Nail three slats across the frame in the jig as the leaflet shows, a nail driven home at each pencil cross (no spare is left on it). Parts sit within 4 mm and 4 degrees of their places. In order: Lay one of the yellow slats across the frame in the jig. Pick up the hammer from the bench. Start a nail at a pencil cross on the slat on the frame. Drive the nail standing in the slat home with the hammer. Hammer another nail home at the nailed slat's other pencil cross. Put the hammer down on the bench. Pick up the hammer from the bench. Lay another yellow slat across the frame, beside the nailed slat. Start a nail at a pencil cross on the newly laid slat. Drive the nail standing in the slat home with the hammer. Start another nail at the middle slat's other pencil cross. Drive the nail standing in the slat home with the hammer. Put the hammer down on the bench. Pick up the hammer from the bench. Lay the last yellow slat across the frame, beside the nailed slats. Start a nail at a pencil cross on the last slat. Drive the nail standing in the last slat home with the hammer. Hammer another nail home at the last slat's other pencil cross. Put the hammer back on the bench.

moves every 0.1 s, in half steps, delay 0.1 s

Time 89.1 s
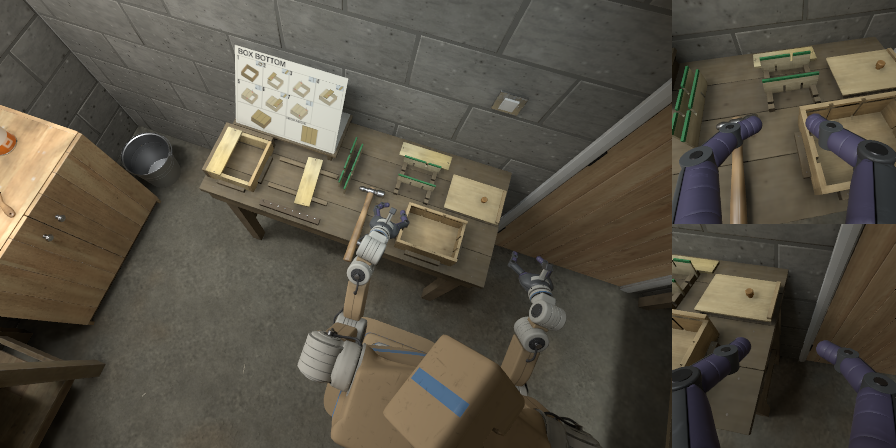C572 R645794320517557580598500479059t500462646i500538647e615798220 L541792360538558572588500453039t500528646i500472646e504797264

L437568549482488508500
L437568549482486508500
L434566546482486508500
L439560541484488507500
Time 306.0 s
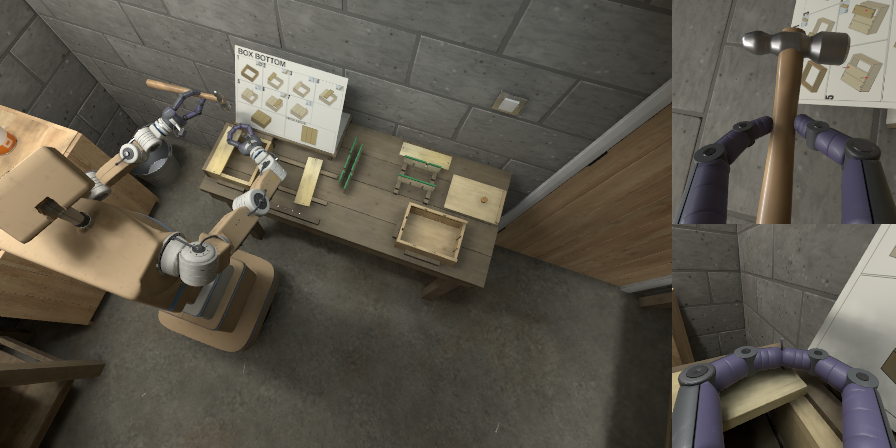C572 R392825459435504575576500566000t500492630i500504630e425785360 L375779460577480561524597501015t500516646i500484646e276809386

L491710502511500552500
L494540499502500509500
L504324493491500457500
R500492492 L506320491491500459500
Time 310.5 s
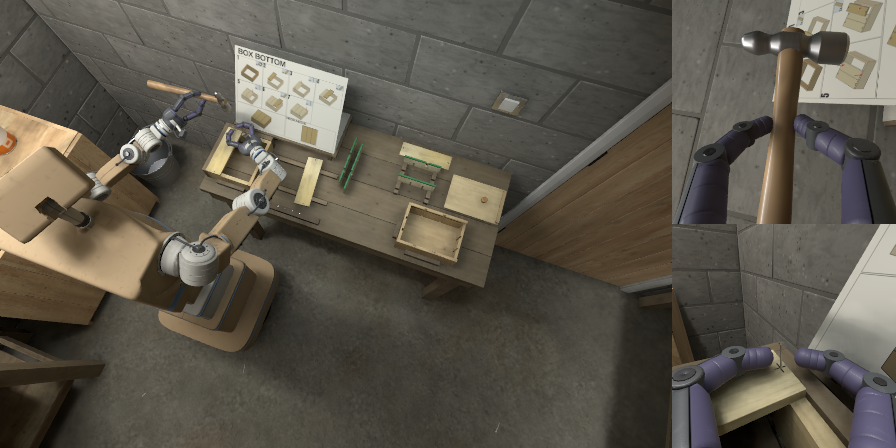C572 R392825459435504575576500566017t500483629i500516631e426786359 L374781460577481561523597502015t500516646i500484646e276809385

R516488467498502500500
R519480463495504497500
R522470458492508492500
R525462452486514489500 L498494498498500498500
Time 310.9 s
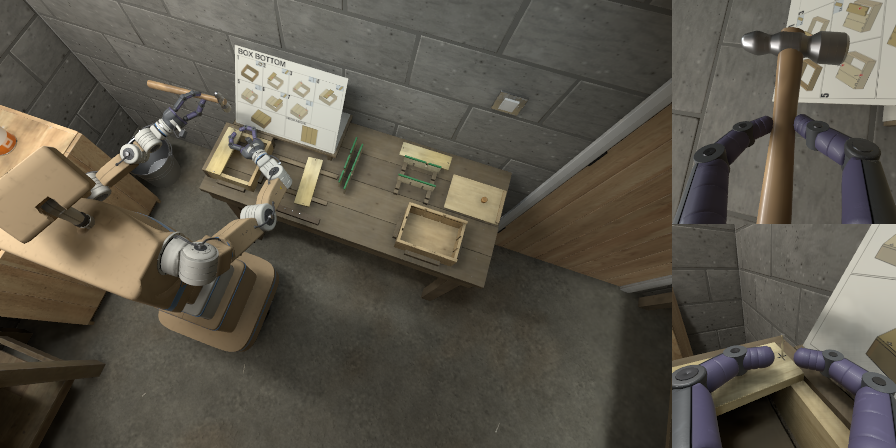C572 R396823454436507577577501564015t500484630i500516631e430794350 L374781460577481561523597502015t500516646i500484646e276809385

R526456450484516488500e498548428
R526452450484516488500
R518466465490512490500
R507484485495506495500
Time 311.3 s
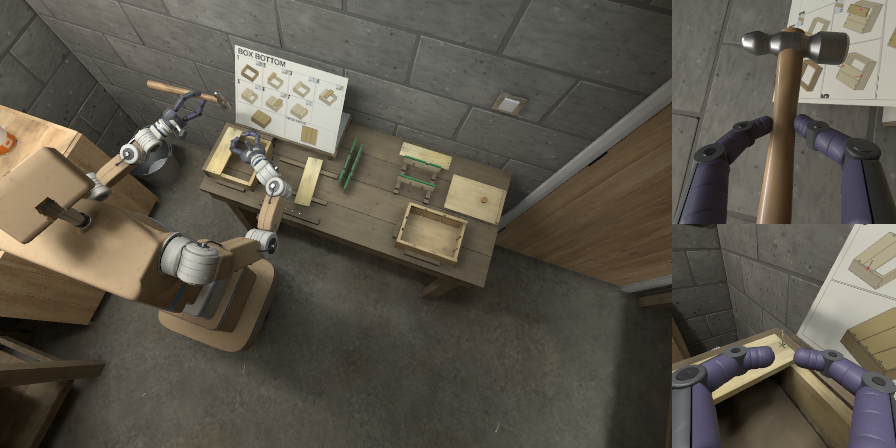C572 R402816444447522582584501554015t500484630i500515631e431806332 L374780460577481561523597501015t500516646i500484646e276809385

R499492496
hold
L498496500
L488506518493502494500
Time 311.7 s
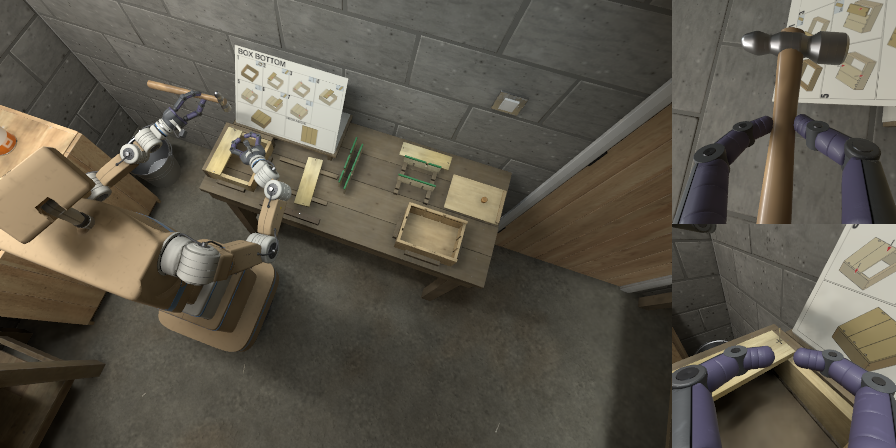C572 R404814442450525583585500552015t500484630i500515631e431807330 L374780460577481561523597501015t500516646i500484646e276809385

L475522546485502486500
L473520545487502487500
L485508521
hold
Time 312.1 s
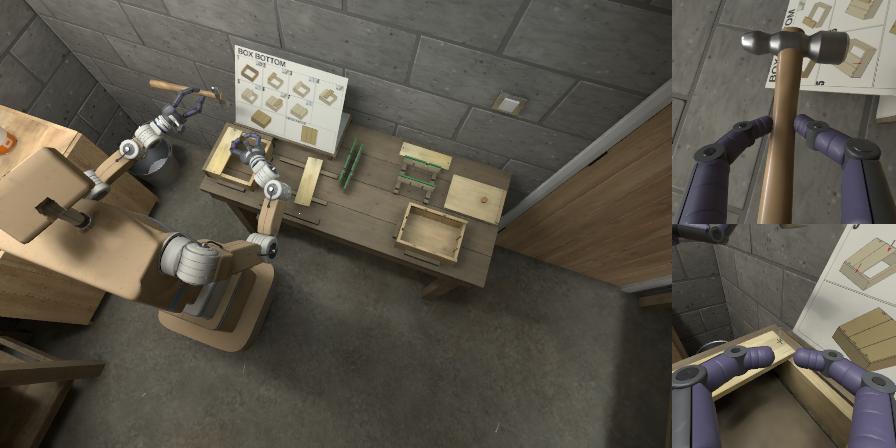C572 R404814442449525583585500552015t500484630i500515631e431807330 L371784467577481561529595494015t500516646i500484646e275808387

hold
hold
hold
hold
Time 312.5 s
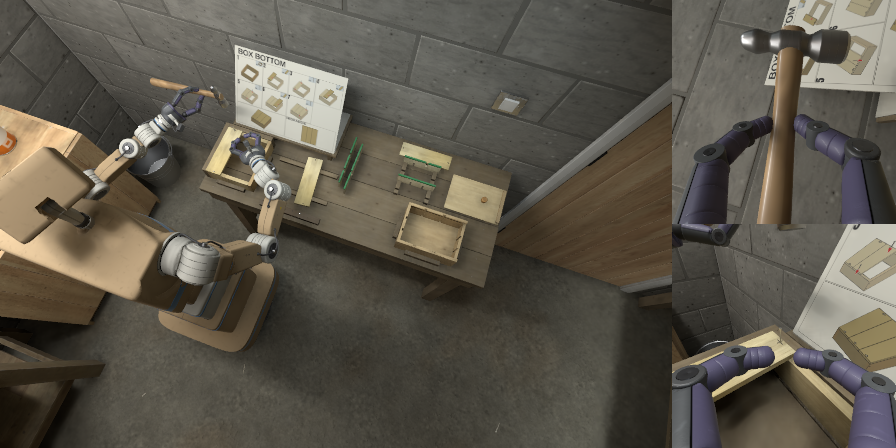C572 R404814442449525583585500552015t500484630i500515631e431807330 L370785468577481561529595493015t500516646i500484646e275808387

L500516492501500504500
L506622466505500530500
L510698447509500549500
R498498498 L501540486502500509500
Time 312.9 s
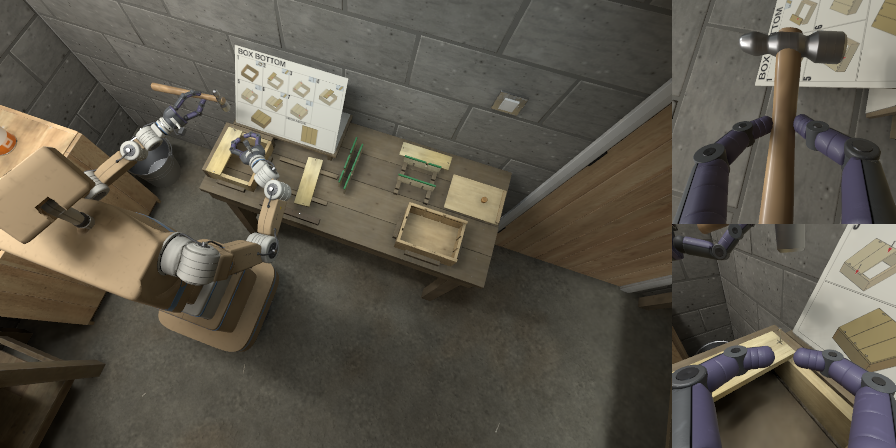C572 R404814442449525583585500552015t500484630i500515631e431806330 L371796465578487561520598495015t500516646i500484646e274809385

L492334537493500459500
L491326541493500459500t500470484i500536479
L496446509497500487500
L505618468504500528500e484510482
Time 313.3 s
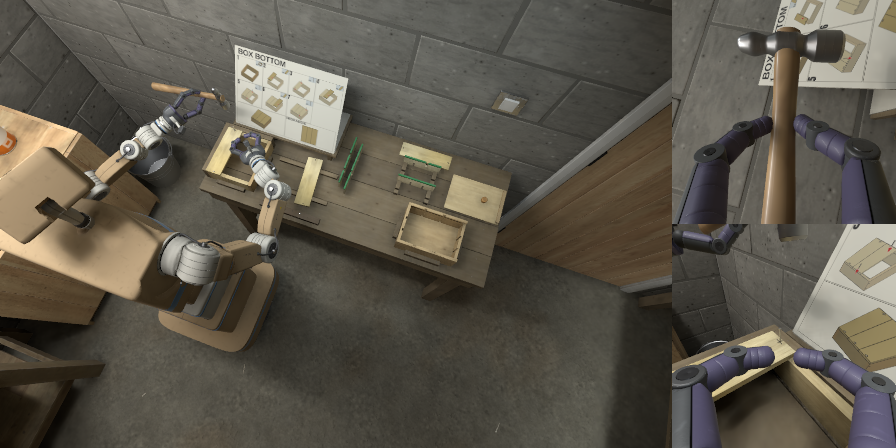C572 R404814442449525583585500552015t500484630i500515631e431806331 L371785468577481561528596494015t500516646i500484646e275808387

L508696446510500547500i500538477
L497542485504500511500
L492336537492500461500
L491326541493500459500
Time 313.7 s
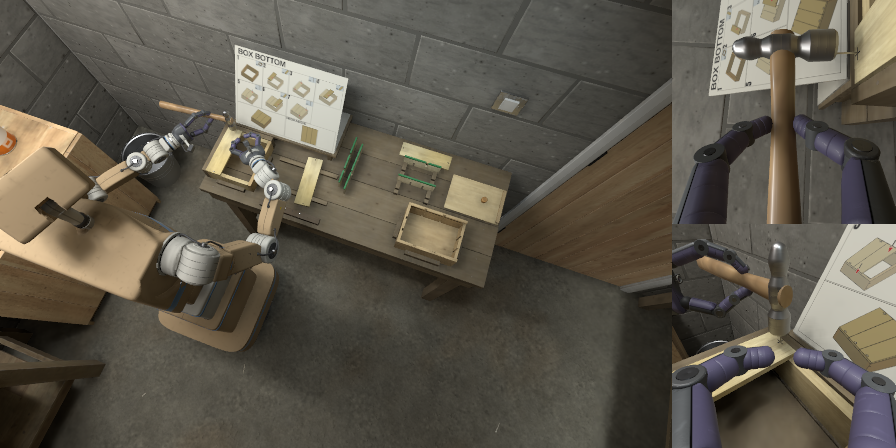C572 R403814442449525583585500552015t500484630i500515631e431806330 L371800464578489561517599496016t500515645i500483647e274809385

L496450507499500487500t500473485i500540475
L503616468506500528500
L508698446510500547500
L499540485502500509500
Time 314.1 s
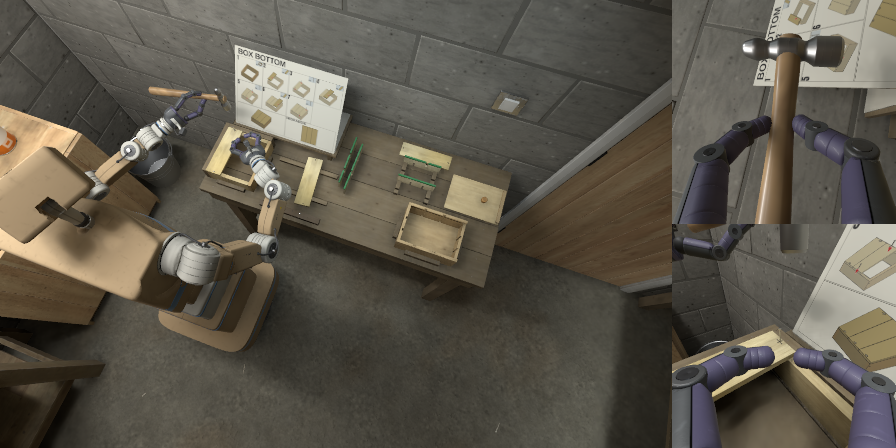C572 R404814442449524583585500552015t500484630i500515631e431806330 L371796465578488561519598495015t500515645i500483646e274809385

L491332539493500459500e515478540
L491328541493500459500t500471485i500537478e514476544
L496452507496500489500e505492513
L503618468504500528500e489514477
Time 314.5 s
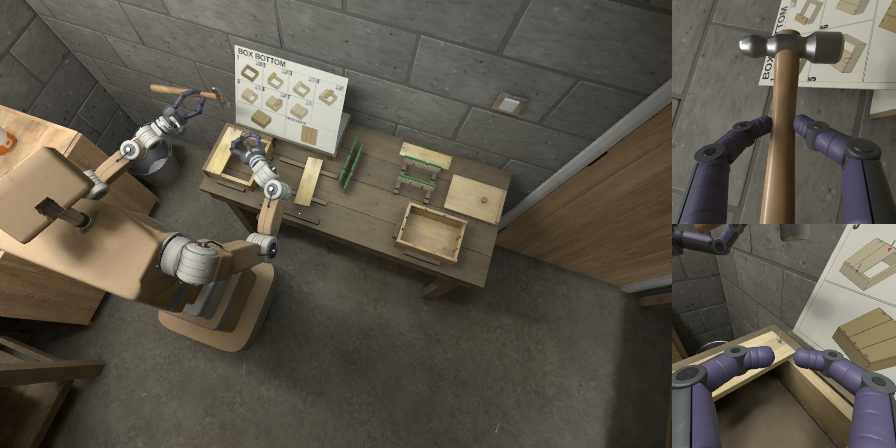C572 R404814442449525583585500552015t500484630i500515631e431806330 L371786468577481562528596494015t500516645i500484646e275808387

L508694446510500547500i500539476
L499536485504500509500
L492336537494500462500
L491332541493502459500
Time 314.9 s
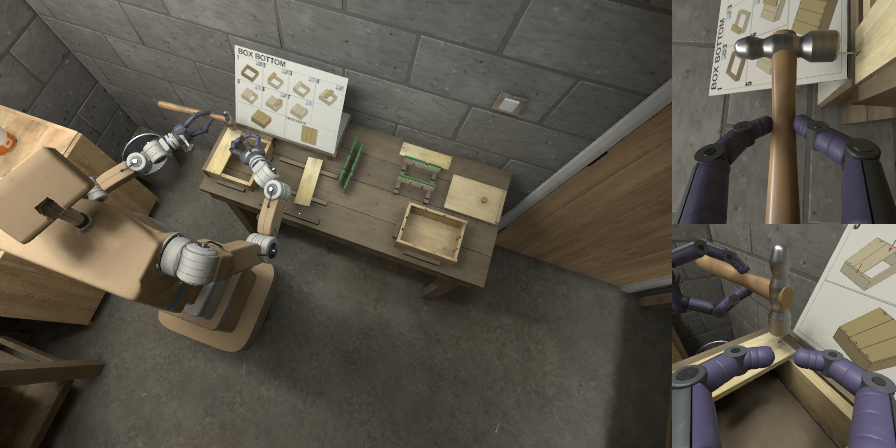C572 R403814442449525583585500552015t500484630i500515631e431807330 L371806462579493561512599496015t500516645i500484646e273810383

L496450507497502487500
L505616468504500528500
L508696448509498549500
L499540485504500509500
